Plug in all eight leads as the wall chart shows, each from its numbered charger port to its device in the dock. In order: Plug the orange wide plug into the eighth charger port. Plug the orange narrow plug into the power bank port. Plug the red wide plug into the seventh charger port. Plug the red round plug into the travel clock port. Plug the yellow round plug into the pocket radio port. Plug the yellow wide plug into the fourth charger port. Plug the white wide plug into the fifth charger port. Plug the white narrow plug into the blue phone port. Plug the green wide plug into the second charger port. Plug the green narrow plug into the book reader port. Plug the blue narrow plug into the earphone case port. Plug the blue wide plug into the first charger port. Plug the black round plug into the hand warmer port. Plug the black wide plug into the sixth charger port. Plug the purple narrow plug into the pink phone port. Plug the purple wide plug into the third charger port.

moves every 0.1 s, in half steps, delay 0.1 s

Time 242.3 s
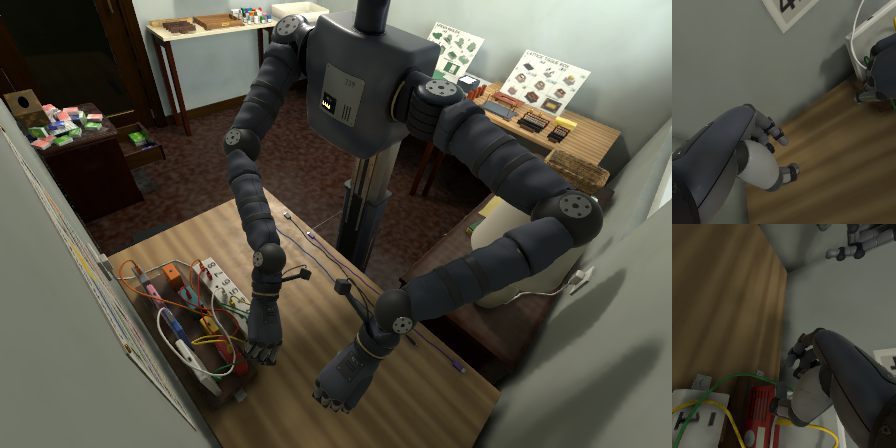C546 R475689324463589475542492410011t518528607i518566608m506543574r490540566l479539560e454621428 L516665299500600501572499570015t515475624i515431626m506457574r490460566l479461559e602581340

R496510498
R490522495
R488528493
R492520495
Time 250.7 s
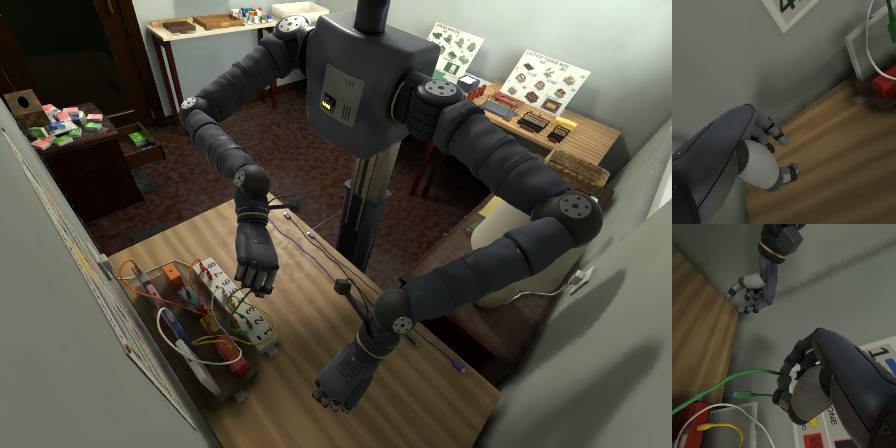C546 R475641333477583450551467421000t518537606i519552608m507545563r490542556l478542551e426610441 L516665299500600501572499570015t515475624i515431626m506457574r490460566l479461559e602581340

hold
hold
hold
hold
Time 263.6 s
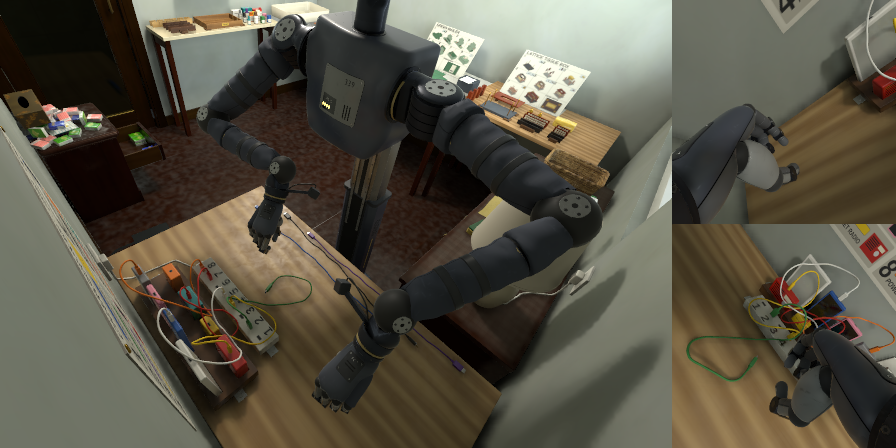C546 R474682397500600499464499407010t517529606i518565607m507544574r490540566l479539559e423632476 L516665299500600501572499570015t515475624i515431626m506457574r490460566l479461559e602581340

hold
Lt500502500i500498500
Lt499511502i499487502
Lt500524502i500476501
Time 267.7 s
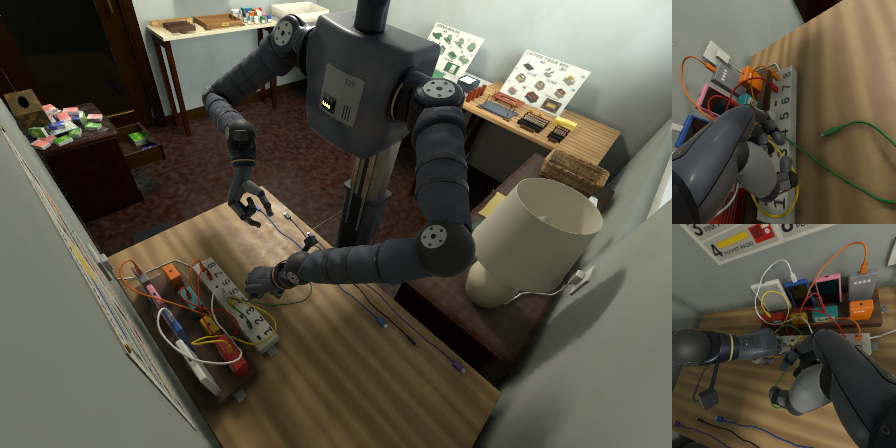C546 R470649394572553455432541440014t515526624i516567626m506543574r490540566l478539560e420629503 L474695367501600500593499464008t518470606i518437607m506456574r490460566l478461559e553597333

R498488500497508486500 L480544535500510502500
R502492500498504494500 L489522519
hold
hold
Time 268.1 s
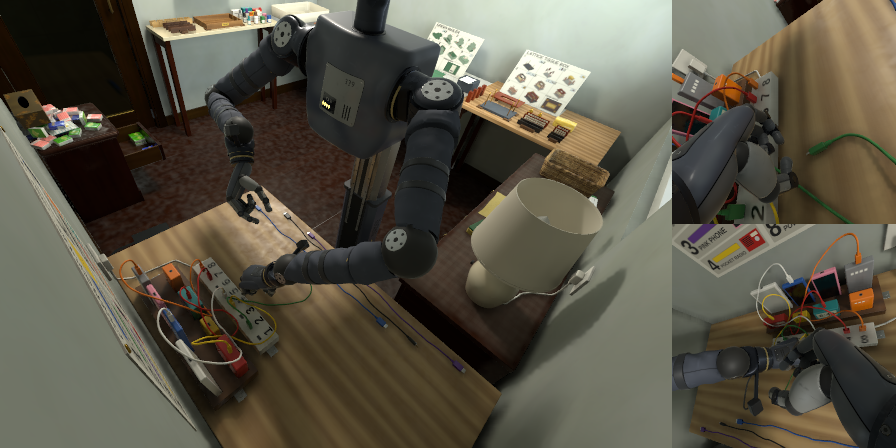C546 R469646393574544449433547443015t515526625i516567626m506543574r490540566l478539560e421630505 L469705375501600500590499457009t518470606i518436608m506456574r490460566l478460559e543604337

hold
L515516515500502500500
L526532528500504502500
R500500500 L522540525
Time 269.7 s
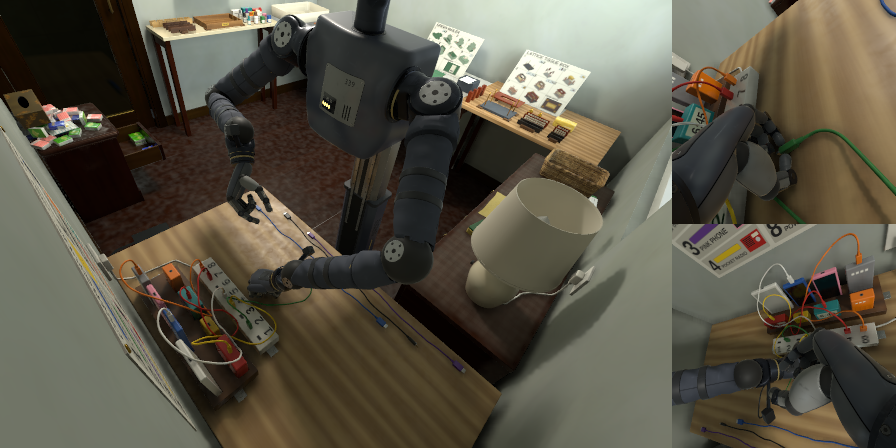C546 R470646393574544449433547443015t515526625i516567626m506543574r490540566l478539560e421630505 L473716379500600500589500455003t518466606i518439608m506457574r490460566l478460559e546614341

Lt500499500i500505500
Lt500498500i500502500
Lt500499499i500502499
Lt501494496i501506496m500500497r500500497l501500498
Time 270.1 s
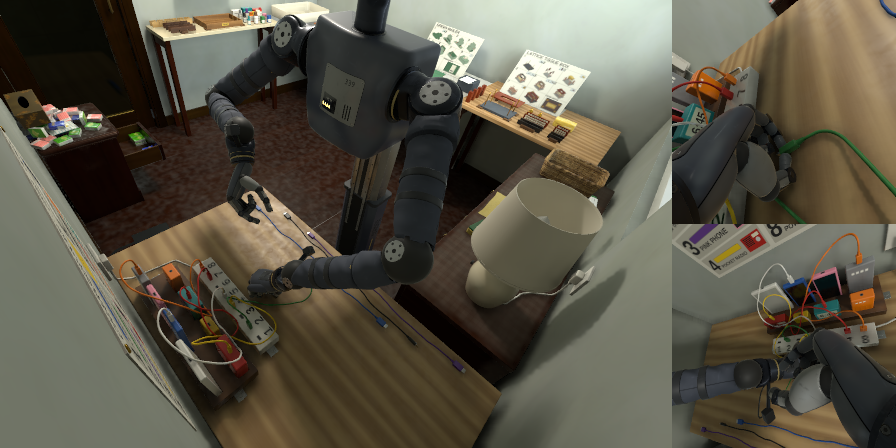C546 R470646393574544449433547443015t515526625i516567626m506543574r490540566l478539560e421630505 L473716379500600500589500455000t518465607i519444608m506457574r490460566l478460559e546614341

Lt501490494i502510494
Lt501490494m500500497r500500497l501500497
Lt501489494i502511494m500500497r500500497
Lm500500497r500500497l500500498
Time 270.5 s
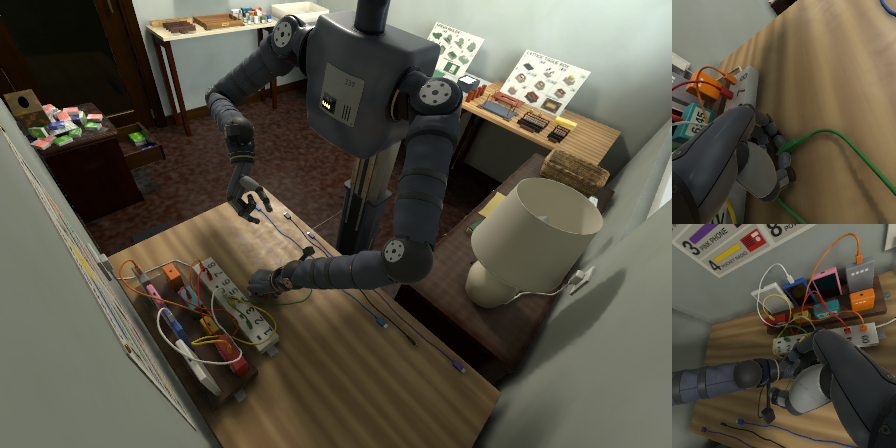C546 R470646393574544449433547443015t515526625i516567626m506543574r490540566l478539560e421630505 L473716379500600500589500455000t518464606i519444607m506456571r490460563l479460557e546614341

Lm500500497r500500497l500500498
L500498500m500500497r500500497l500500498
L500482500502500500500
L502466498504496498500t501489494m500500497r500499498l500499498
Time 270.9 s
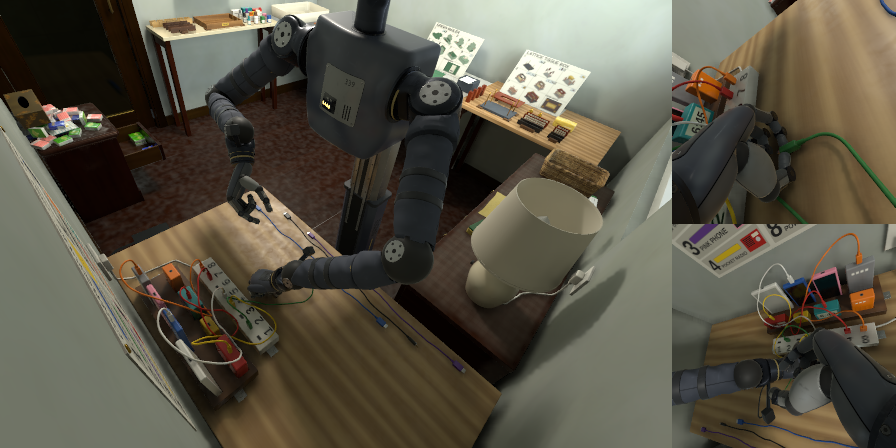C546 R470646393574544449433547443015t515526625i516567626m506543574r490540566l478539560e421630505 L473716379500600500589500455000t518464605i522445607m506456567r490460560l479460554e546614341

L502464494512486495500
L502474494520476493500
L502478494524472492500i499511493m500499498r499499499l500499498
L504478496524470492500
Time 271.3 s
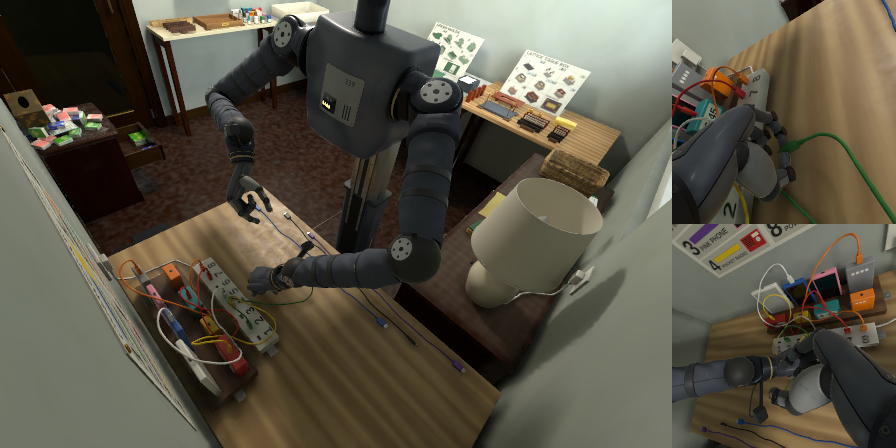C546 R470646393574544449433547443015t515526625i516567626m506543574r490540566l478539560e421630505 L473709378502600508593501464000t518464606i522445607m507456564r490459558l479459552e548610338

L502474494523470490500
L504472494523470490500t503489494r500499499
L503470492524470492500
L506472494524472492500
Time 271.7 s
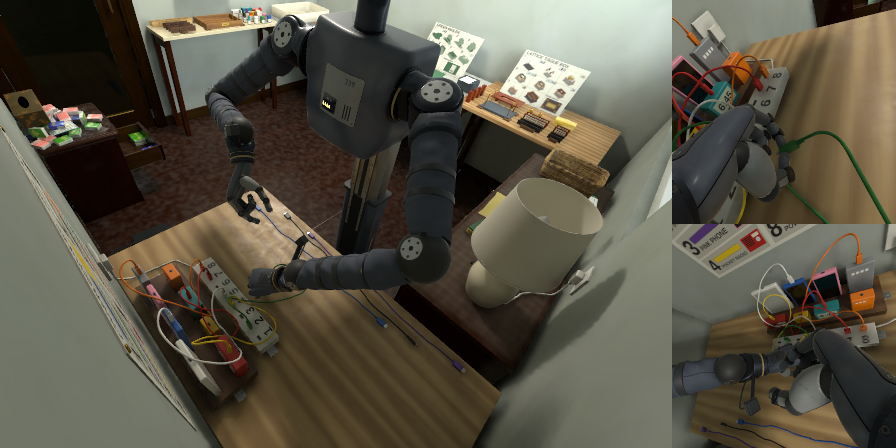C546 R470646393574544449433547443015t515526625i516567626m506543574r490540566l478539560e421630505 L474704378504596526599499485000t517464606i520445608m507455563r490458557l478459551e551607336

L505470490523472490500e515478489
L507470491523470490500e521482491
L511470489523470490500e540496495
L513466487524470492500e548498497
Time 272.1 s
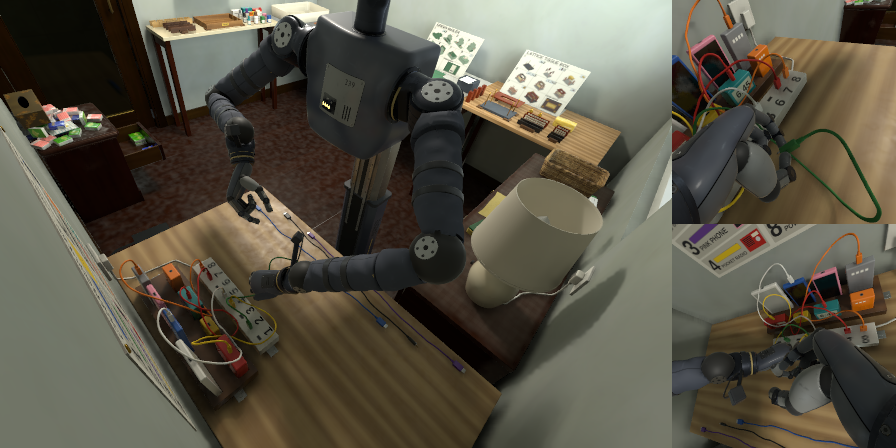C546 R470646393574544449433547443015t515526625i516567626m506543574r490540566l478539560e421630505 L475698377503590543600494507000t518464606i520445608m507455563r490458556l478458551e556603334

L517464485524472492500e548492497
L519460483524472492500e544484495
L521460483523470490500
R500500498 L523460480525470490500
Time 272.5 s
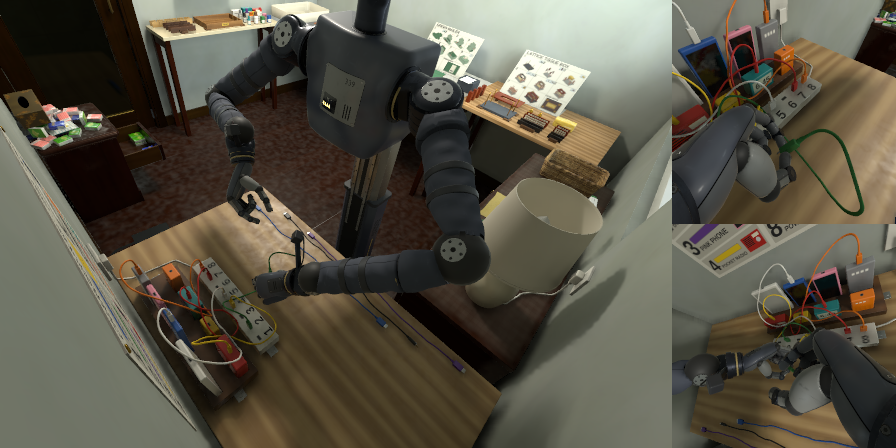C546 R470645393574544449433547443015t515526625i516567626m506543574r490540566l478539560e421630505 L478690374496581558596486526000t518464606i520445608m507455563r490458556l478458551e566601334

R509500491 L523458480524472492500
R521504481e506514474 L525458480524472492500
R532508472e514522461 L525460480523470490500
R536510466e519528455 L525460480525470490500
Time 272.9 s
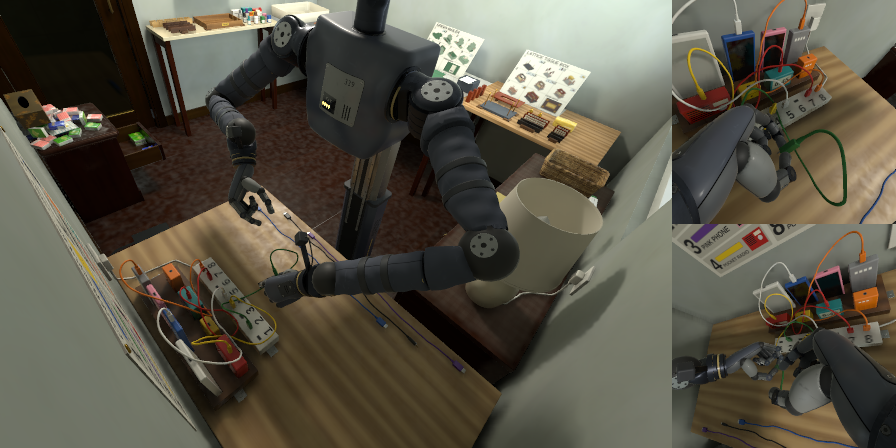C546 R472646391574544449433547443015t515526625i516567626m506543574r490540566l478539560e422632502 L483680370487570570587474543000t518464606i520445608m507455563r490458556l478458551e576597333

R538510463e525530452 L525460480526472492500
R538508465e525526452 L525460480524472492500
R534508470 L523460482521472491500
R528506474 L523462484521474491500
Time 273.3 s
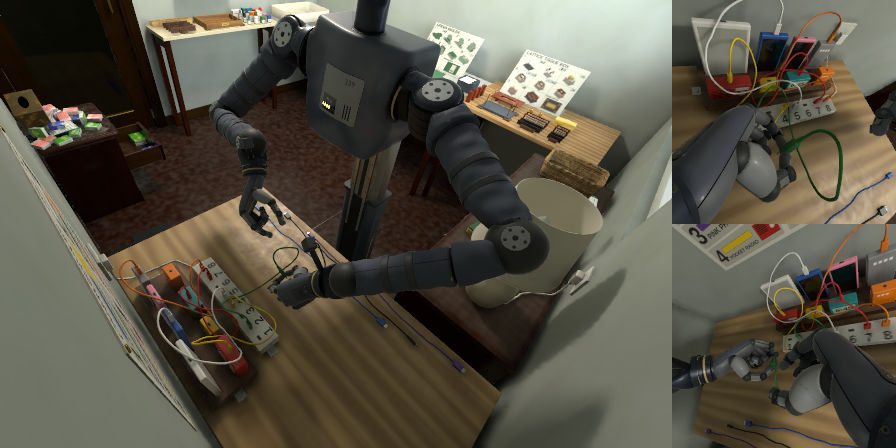C546 R480648384574544449433547443015t515526625i516567626m506543574r490540566l478539560e427637493 L488671366474558577574460554000t518464606i520445608m507455563r490458556l478458551e586592335

R521506479 L517470487518480495500
R515504485 L511480491512486497500
R508502493 L506490498506492498500
hold
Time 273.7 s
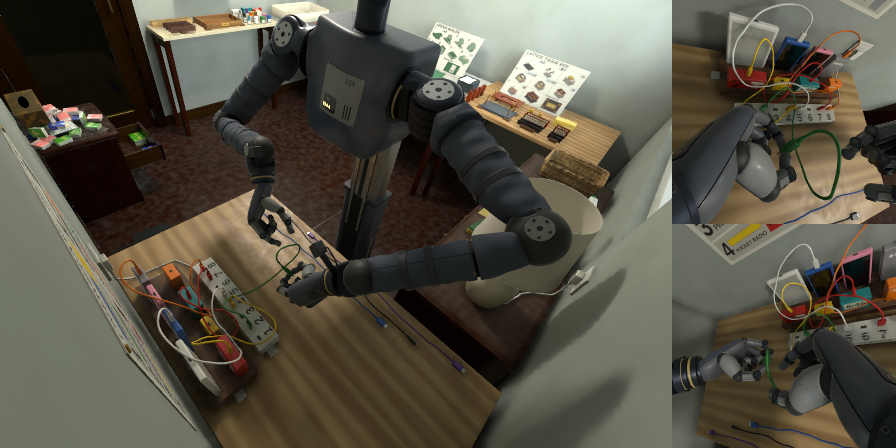C546 R485649379574544449433547443015t515526625i516567626m506543574r490540566l478539560e431640487 L491665363464550579563450560000t518464606i520445608m507455563r490458556l478458551e593589337

L498500500
R500500500
hold
hold
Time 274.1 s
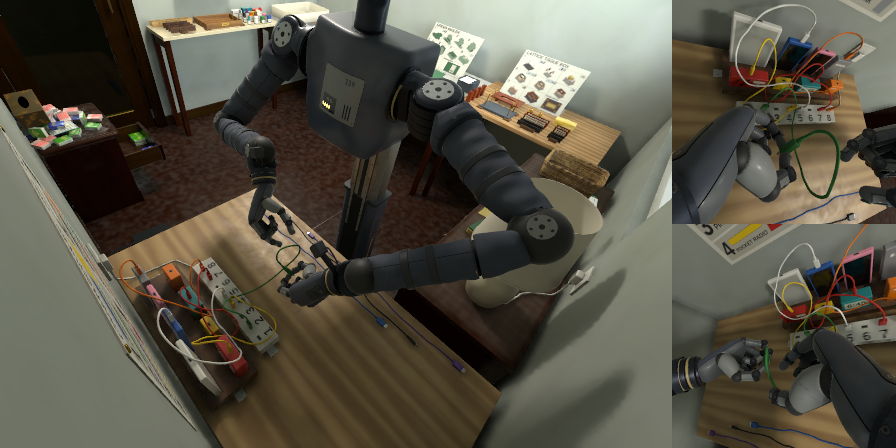C546 R485649379574544449433547443015t515526625i516567626m506543574r490540566l478539560e431641486 L491664363464549579562449560000t518464606i520445608m507455563r490458556l478458551e594588337

R503508482502500498500
R508518463
R511526459502500498500
R510530467502500498500
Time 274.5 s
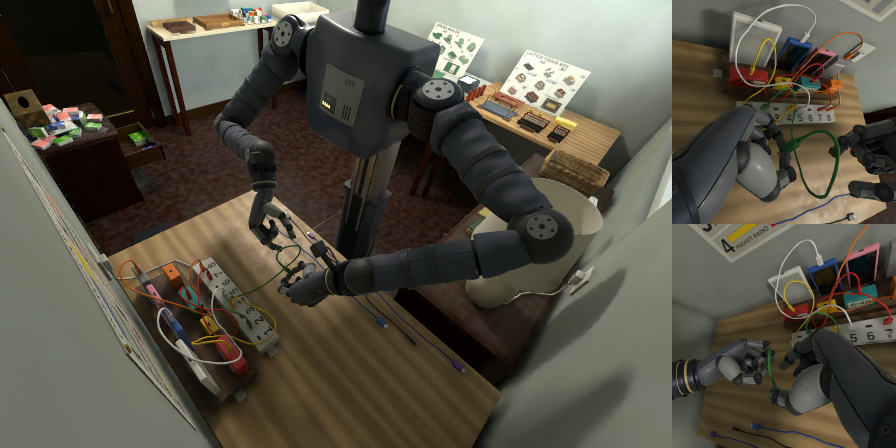C546 R486651375574544449433548443015t515526625i516567626m506543574r490540566l478539560e433641483 L492664363464549579562449560000t518464606i520445608m507455563r490458556l478458551e594588337

R496528472502500496500
R482524473e493494484
R484516473500500498500
R494510476
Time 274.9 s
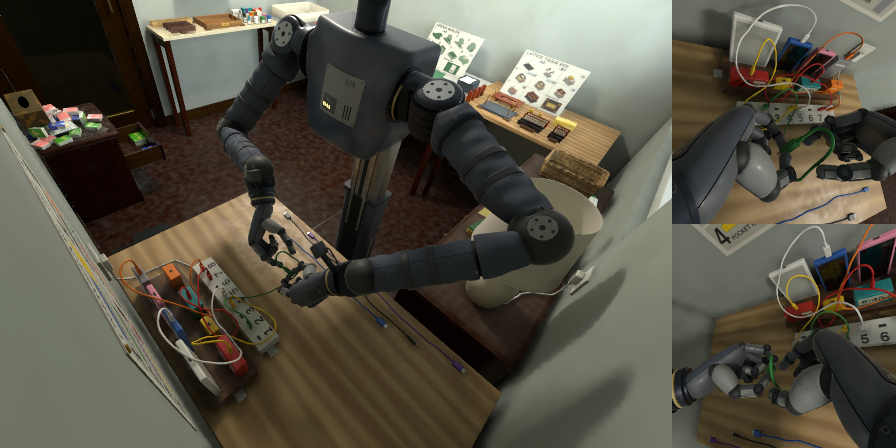C546 R486657369575543450434550444015t515525625i516567626m506543574r490540566l478539560e434642479 L492664363464549579562449560000t519464606i520445608m507455563r490458556l478458551e594588337

R503504482
R505500488
R506498494i499500499
Rt500501499
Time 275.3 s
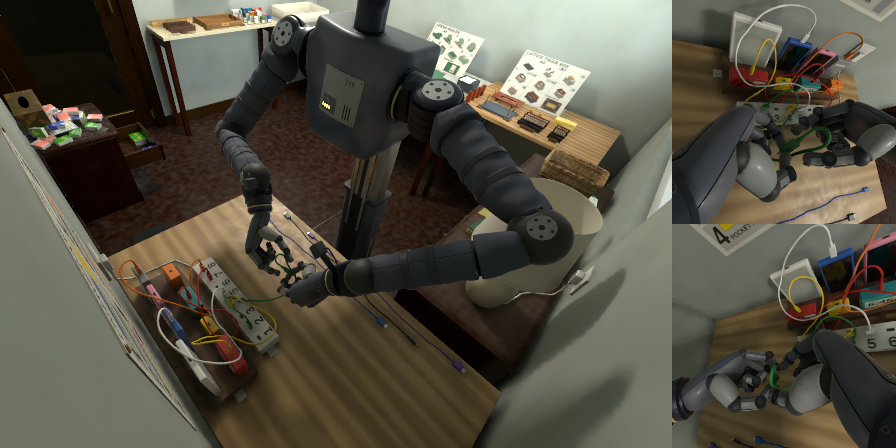C546 R486658364576542450435550443015t515525625i516567626m506543574r490540566l478539560e435642475 L491664363464549579562449560000t519464606i520445608m507455563r490458556l478458551e594588337

hold
Rt500501500i500501500
hold
Rt500504500i500496500 Lt501489495i502512492r500499499
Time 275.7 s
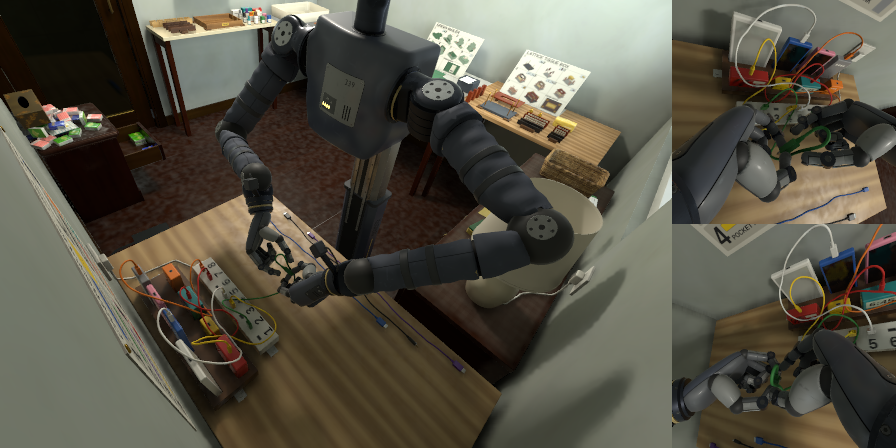C546 R486658364576542450435550443014t515526624i515567625m506543574r490540566l478539560e435642475 L491664363464549579562449560000t519464606i520445608m507455563r490458556l478458551e594588337

R504500498t500505500i500496500
R506502496500498498500t500505500i500496500
R506504494t500504500i500496500
R504502494500500498500t500504500i500496500
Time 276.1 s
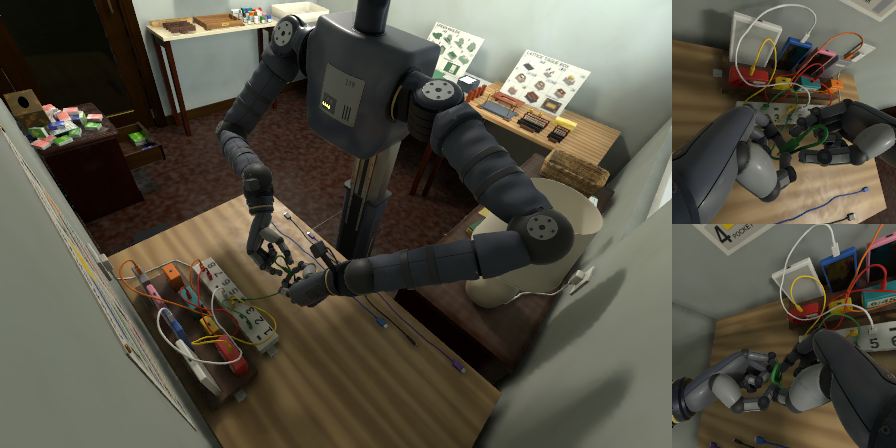C546 R486658364576542451435551443009t515530624i515564625m506543574r490540566l478539560e435642475 L492664363464549579562449560000t519464606i519445608m507455563r490457556l478458551e594588337

Rt500505500i500496500
Rt500505500i500496500
Rt500505500i500496500
Rt500506500i500499500
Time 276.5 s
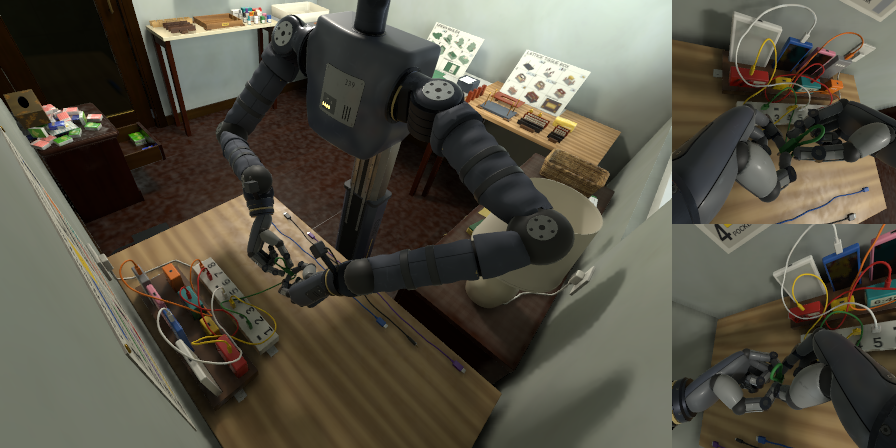C546 R487659363576541451436551443003t515534625i516560625m506543574r490540566l478539560e436642474 L492664363464549579562449560000t519464606i519445608m507455563r490457556l478458551e594588337

Rt500507500i500501500
Rt500508499
Rt500507498i501494499r500500499
Rt501511496i502489497m500500498r500501498l501500498
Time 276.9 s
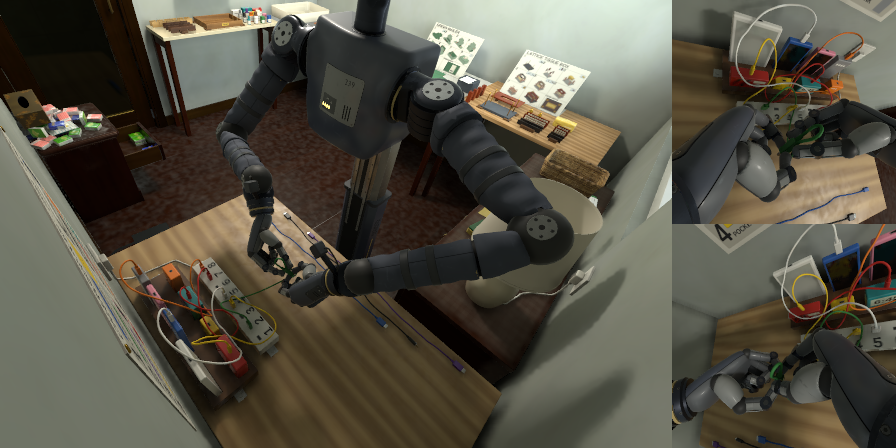C546 R487659363576541451436551443001t515536626i515561626m506544574r490540566l478539560e436642474 L492664363464549579562449560000t519464606i519445608m507455563r490457556l478458551e594588337

Rt501515495i502485496m500500497r500500497l501500497
Rt501515495m500500497r500500497
Rm500500497r500500497l501500497
Rt501515495i503486495m500500497r500500497
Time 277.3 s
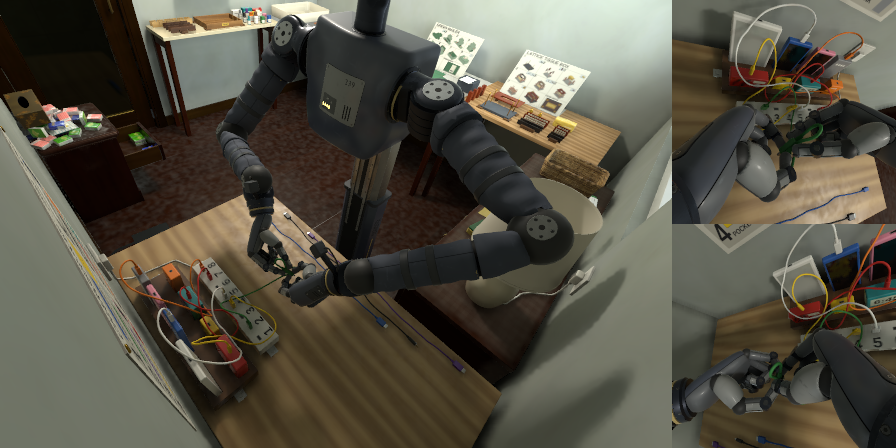C546 R487659363576541451436551443000t516537625i516558626m506544572r490540563l479539557e436642474 L492664363464549579562449560000t519464606i519445608m507455563r490457556l478458551e594588337

Rm500500497r500500497l501501498
Rm500500497r500500497l500500498
Rm500500497l500500498
Ri501486495m500500497r500501497l500500498
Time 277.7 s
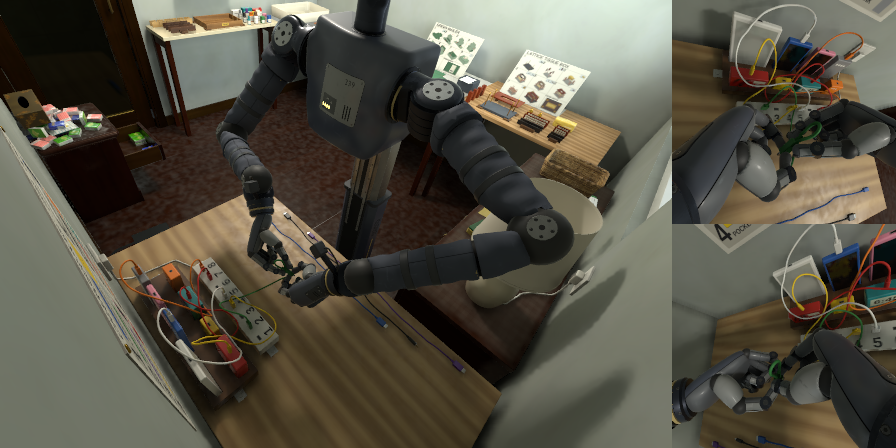C546 R487659363576541451436551443000t516536625i517558626m506544568r490540560l479540554e436642474 L491664363464549579562449560000t519464606i519445608m507455563r490457556l478458551e594588337

Rm500500497l500501498
Rm500500497
Rm500501498r499501499l500501499
Rl500501499 Lt500491495
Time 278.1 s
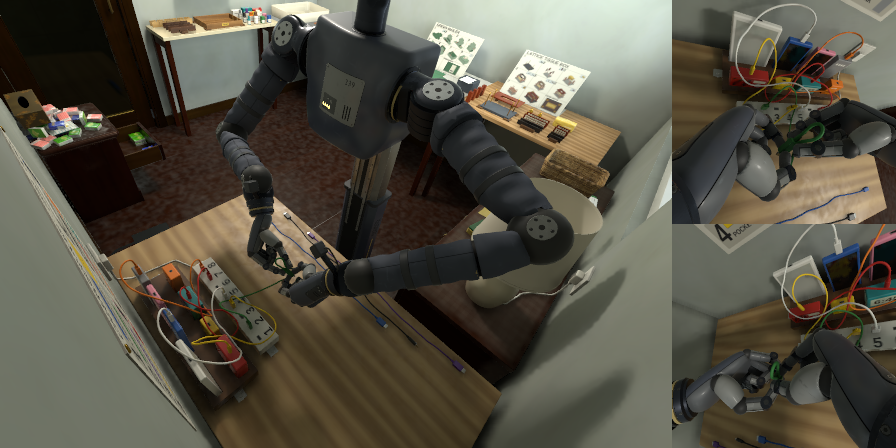C546 R487658363576541451436551443000t517536626i516558626m506544564r490541557l479540552e436642474 L492664363464549579562449560000t519463606i519445607m507455563r490457556l478458551e594588337

Rm500501499r500501499
Rr500502499
hold
hold
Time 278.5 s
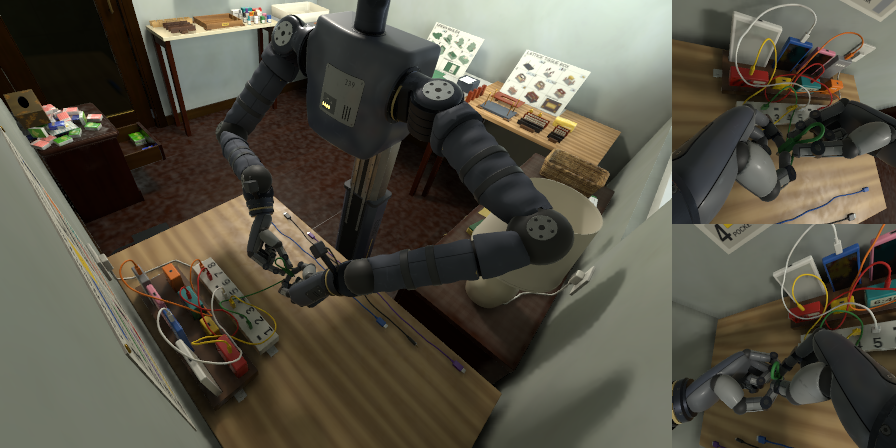C546 R487659363576541451436551443000t517536626i516557626m506545563r490542556l478541551e436642474 L491664363464549579562449560000t519463606i519445607m507455563r490457556l478458551e594588337

hold
hold
hold
hold
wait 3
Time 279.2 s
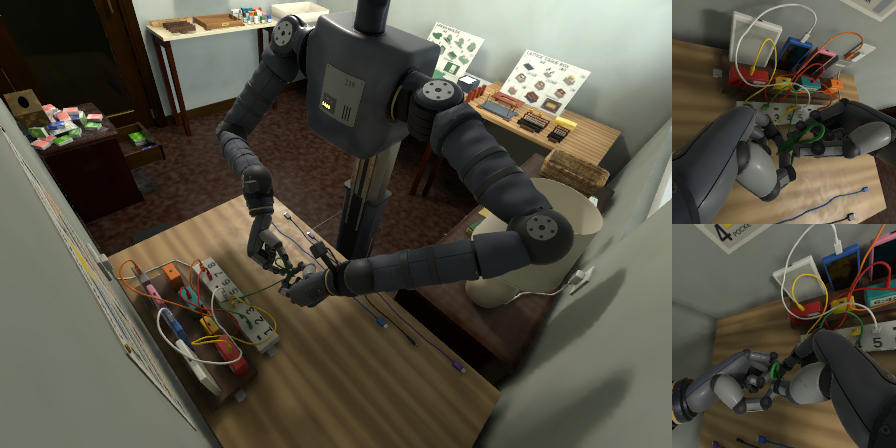C546 R487659363576541451436551443000t517536626i516558626m506545563r490543556l478541551e436642474 L492664363464549579562449560000t519463606i519445607m507455563r490457556l478458551e594588337

hold
hold
hold
hold
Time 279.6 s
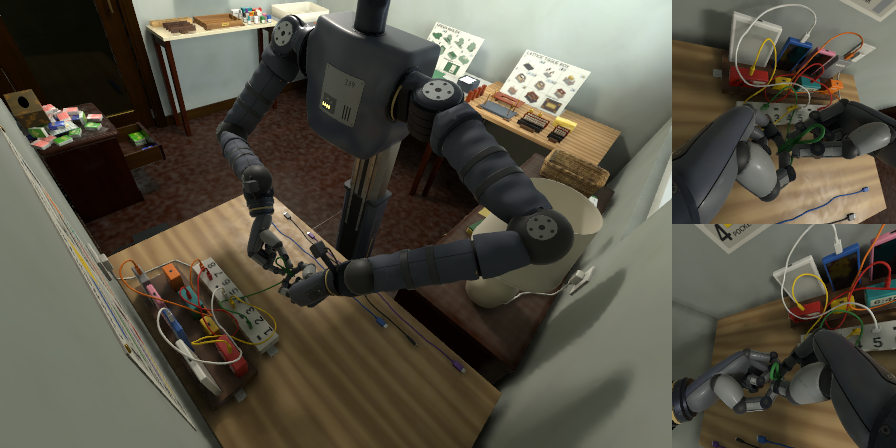C546 R487659363576541451436551443000t517536626i516557626m506545563r490543556l478541551e436642474 L491664363464549579562449560000t518463605i519445607m507455563r490457556l478458551e594588337

hold
hold
Rt499515495i502489496
Rt498511497i501492498 Lt500491496i503512491
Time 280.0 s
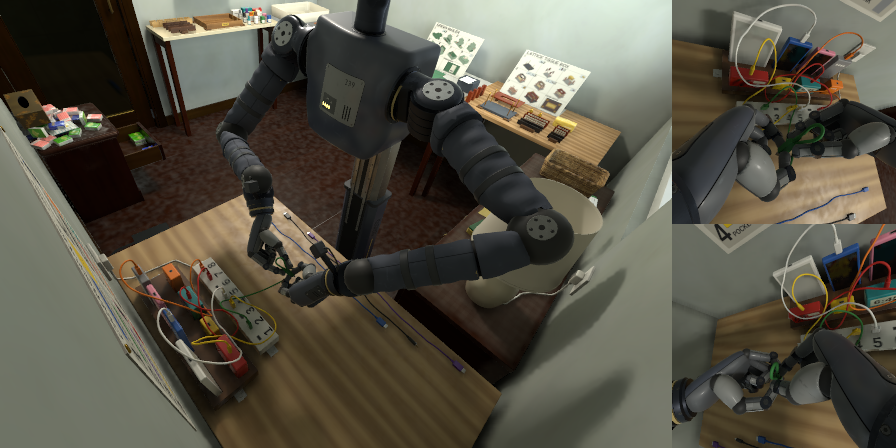C546 R487659363576541451436551443000t517536626i516557626m506545563r490543556l478541551e436642474 L491664363464549579562449560000t518463605i519445607m507455563r490457556l478458551e594588337

Ri501493498m500499502r500499501l500500501
Rt499512496i502491497r500499502
Rt500513496i502489496
Rt500514496i502488496r500501500
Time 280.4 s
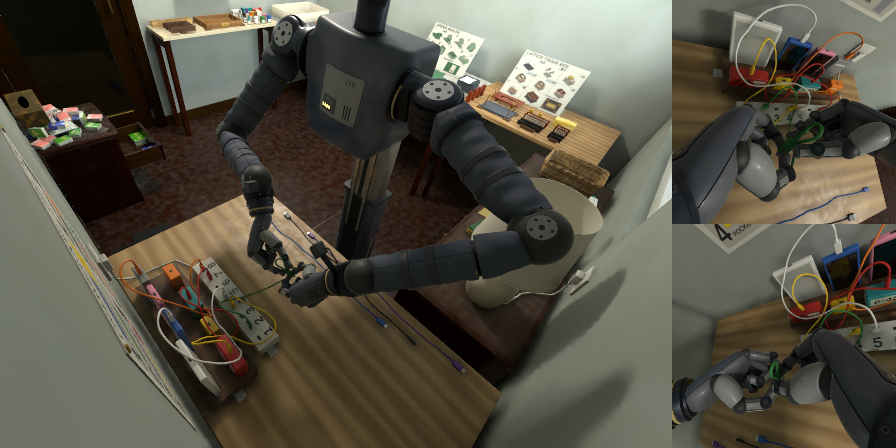C546 R487659363576541451436551443000t516536625i516558626m506544564r490542557l478541552e436642474 L491664363464549579562449560000t518463605i519445607m507455563r490457556l478458551e594588337

R502500500t500513496m500501499r500501499
Ri502489497
Rt500511497i501491497
Rt500509498i501492498m500499501r500499501l501500501
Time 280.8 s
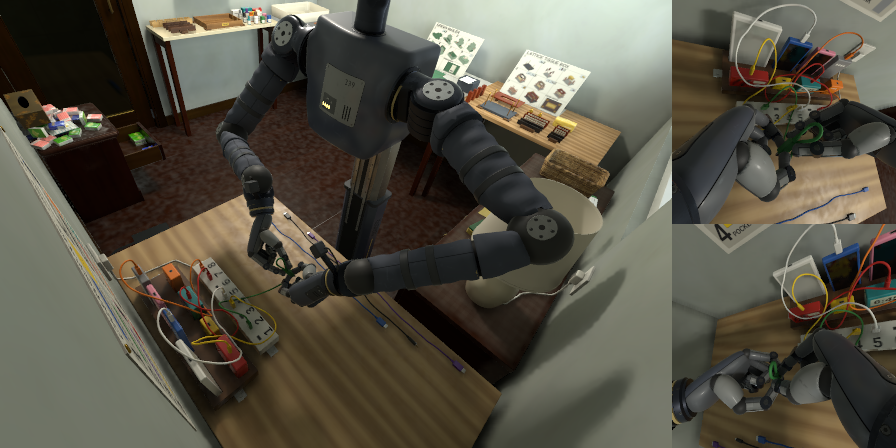C546 R487659363576542451435551443000t516538625i516558626m506545564r490543557l478541552e436642474 L492664363464549579562449560000t518463606i519445607m507455563r490457556l478458551e594588337

Rt500509497m500499502
Rt500510497i501490497
Rt500511496
Ri502489497m500500499
